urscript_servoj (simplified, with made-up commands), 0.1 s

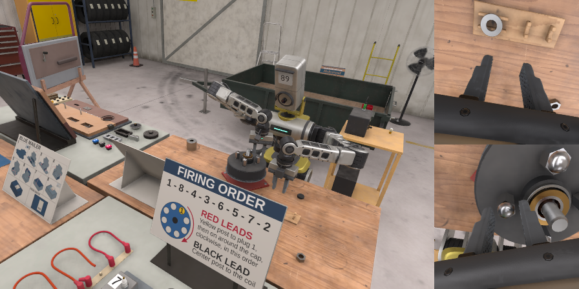R joints 130 22 -102 120 -55 77 65, 290 -34 170, 0 -1 -100, 42 -91 1, 32. L joints 104 37 -89 94 -78 98 -123, 459 150 150, 0 -1 -100, 2 100 -1, 36. Torso joints 321. Base. Camera 1434 422 865, -75 -46 -47, -55 83 6
right: servoj([2.2715, 0.3822, -1.7853, 2.0863, -0.9639, 1.3425, 1.1276])
right: rq_move(182)
left: servoj([1.8091, 0.6399, -1.5561, 1.6445, -1.3628, 1.7078, -2.1426])
left: rq_move(172)
set_torso([0.321])
set_base([0.000, 0.000, 0.0000])

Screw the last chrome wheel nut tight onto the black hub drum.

right: servoj([2.1909, 0.3961, -1.7156, 2.0924, -1.0216, 1.3977, 0.6843])
left: servoj([1.8080, 0.6393, -1.5568, 1.6440, -1.3636, 1.7069, -2.1428])
set_base([0.000, 0.000, 0.0001])
